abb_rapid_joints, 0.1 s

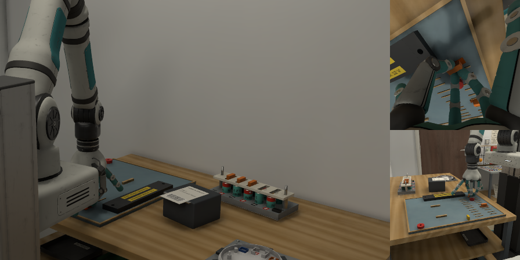R joints -19 29 129 -1 23 -72, 434 127 33, -1 -1 -100, -2 100 -1, 10, tips 0 -14 146, 107 -35 134, 7 11 146, -7 10 147, -107 -35 134. Torso joints 739. Base. Camera -782 -792 644, 87 43 -26, 45 -89 4
MoveAbsJ [-18.8,29.2,128.6,-0.5,22.7,-72.0], vmax, fine, tool0;
g_MoveTo 10.4;
Set_thumb [0.0,-14.0,146.3];
Set_index [106.9,-34.5,134.1];
Set_middle [7.5,10.6,146.2];
Set_ring [-7.3,10.3,146.7];
Set_little [-107.0,-34.9,134.4];
Set_torso [738.8];
Set_base [0.0,0.0,0.0];

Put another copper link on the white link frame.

MoveAbsJ [-18.8,27.3,128.9,-0.5,24.2,-72.0], vmax, fine, tool0;
g_MoveTo 0.0;
Set_thumb [0.0,-9.7,144.0];
Set_index [101.0,-32.5,138.6];
Set_middle [5.5,7.7,145.2];
Set_ring [-5.1,6.6,144.4];
Set_little [-103.2,-33.5,137.2];
Set_base [0.0,0.1,0.0];
